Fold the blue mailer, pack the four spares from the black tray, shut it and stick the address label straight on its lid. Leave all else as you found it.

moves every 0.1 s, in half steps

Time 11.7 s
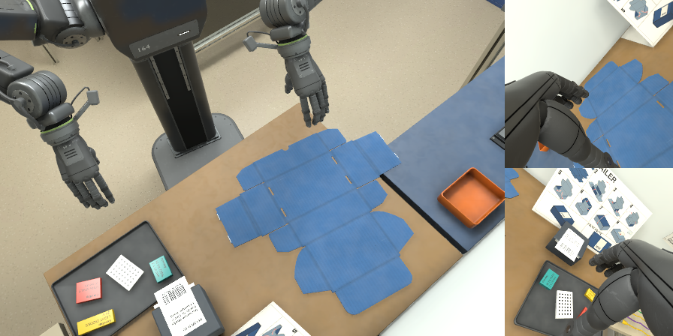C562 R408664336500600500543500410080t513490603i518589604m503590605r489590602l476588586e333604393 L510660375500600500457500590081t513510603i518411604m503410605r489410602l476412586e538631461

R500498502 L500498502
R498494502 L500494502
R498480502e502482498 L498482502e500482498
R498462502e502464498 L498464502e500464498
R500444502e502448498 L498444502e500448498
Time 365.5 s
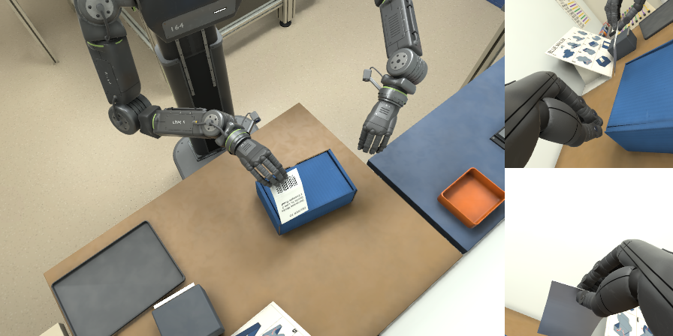C562 R502688347565553446523418447000t512535603i517543605m504546604r490548601l477545591e398704408 L550695368481593468548537579000t512467605i518459605m503459605r489458602l477456592e567654473

R576514543e567502513
R547510526500500500500e540498506
hold
hold
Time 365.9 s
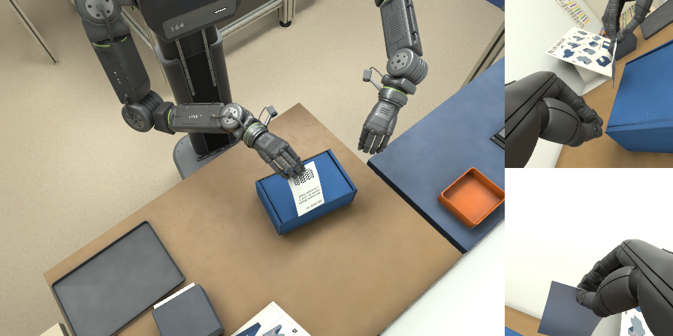C562 R511689352565553445523418447000t512535603i517543605m504546604r490548601l477545591e407704410 L550695368481593468548537579000t512467605i518459605m503459605r489458602l477456592e567653473

hold
hold
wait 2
R496498500 Lt500497498
R494498498
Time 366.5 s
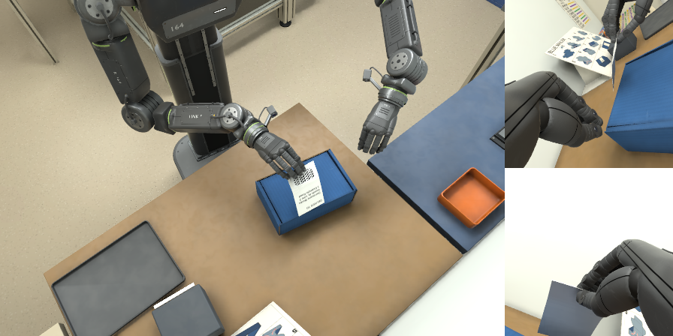C562 R510689352565553446523418447000t512535603i517543605m504546604r490548601l477545591e407704410 L550695368481593468548537579000t512467604i518459605m503459605r489458602l477456592e567654473

Lt500496498m500500499
hold
Li500500499
hold
Lt501496499
R496498502500502498500 L496498498
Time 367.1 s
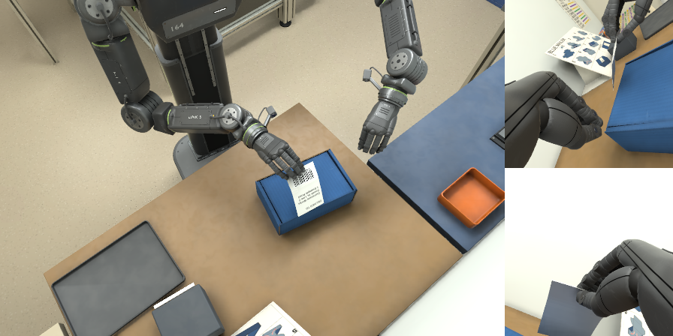C562 R510689351565553446523418447000t512535603i517543605m504546604r490548601l477545591e406704410 L550695368481593468548537579000t512467604i518460605m503459605r489458602l477456592e567653473

R496502504504506492500e506504510 L481504487
R494504508505514486500e511506518 L463508476498498500500
R494508510509518480500e515506519 L450512464
R494508510509520480500e515502517 L444512460498498500500
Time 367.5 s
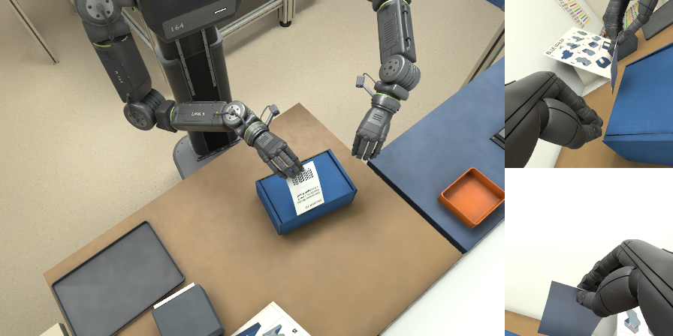C562 R510690352565550443513419443000t512535603i517543605m504546604r490548601l477545591e407705412 L545696364481593468547538580000t512467604i518460605m503459605r489458602l477456592e567655470

R496512508507514484500e508500506 L444514458498498500500
R496514506e502498494 L442514458
R494520506e494498488 L442514458498498500500
R492524512e488498491 L442514458498498500500
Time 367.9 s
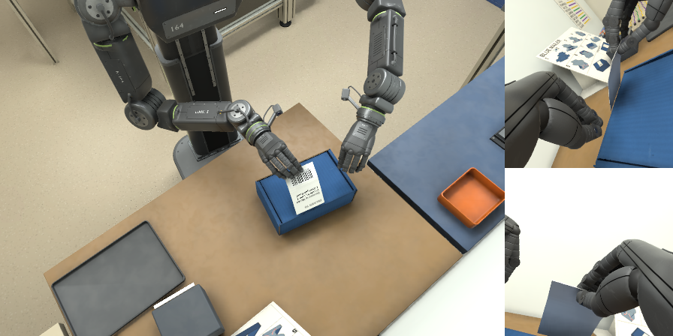C562 R509693353565548441505420441000t512535603i517543605m504546604r490548601l477545591e408705413 L536699357481592467547539580000t512467604i518460605m503459605r489458602l477456592e565656463

R489530520e484502501 L444512458498496500500
R485534527t501508498i500490496m500496499l500501500e482504511 L444514458
R483540531e483506519 L444514460
R485542531e483506519 L444512458498498500500t500496499
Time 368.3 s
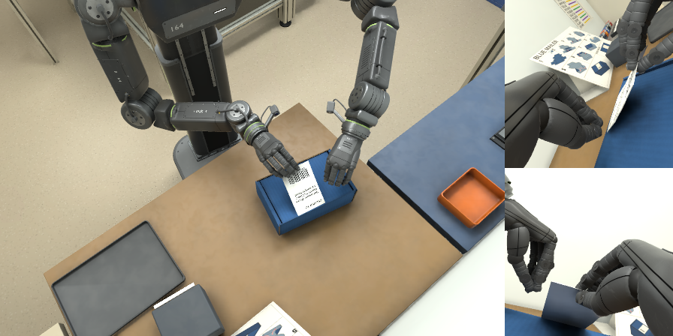C562 R508699357565548441505420441000t513534604i518542605m504545605r490548601l477546591e405705414 L527702350481592466545539580000t512467604i518460605m503459605r489458602l477456592e562658455

R487546529t501510496 L442514458498498500500i501499500
R489546524m500495498l500501500 L444514458e476504449
R489544518 L442514458498498502500
R491540514 L446514460i500499500
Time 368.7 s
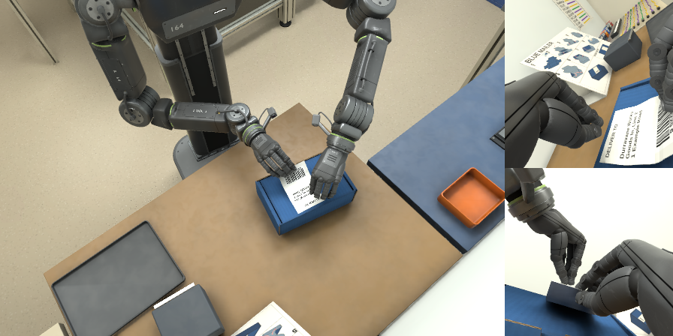C562 R506706361565548441505420441000t513534604i519542605m504545605r490548601l478547591e402706417 L518704343480592465544540580000t511466604i519460605m503459605r489458602l477456592e558659447

R494532510 L461522474498498500500
R496526506 L477530487
R496516504 L490526498
hold
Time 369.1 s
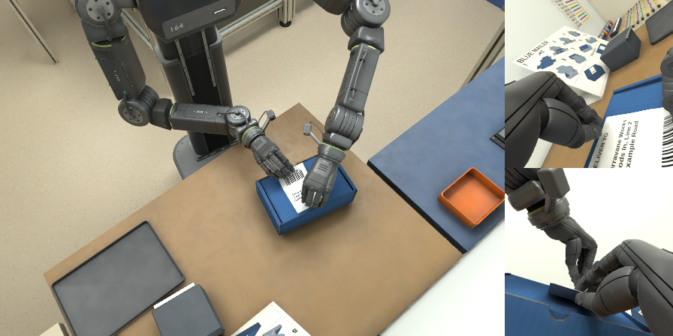C562 R506710362565548441505420441000t513533604i519541605m504545605r490548601l477548591e402706417 L515708340481591464544540580000t511466604i518460605m503459605r489458602l477456592e555661443

hold
Rt502512496i498493497 L498500500
hold
hold
